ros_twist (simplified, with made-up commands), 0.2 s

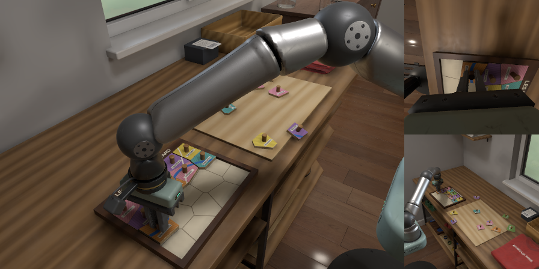R 502 481 41, -1 0 -100, 98 22 0, 14. Camera 175 722 555, 51 -62 -60, -79 -61 -4

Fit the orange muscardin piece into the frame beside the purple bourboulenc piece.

twist: {linear: {x: 0.008, y: 0.007, z: -0.018}, angular: {x: 0.00, y: 0.00, z: 0.00}}
gripper: {position: 0.000}
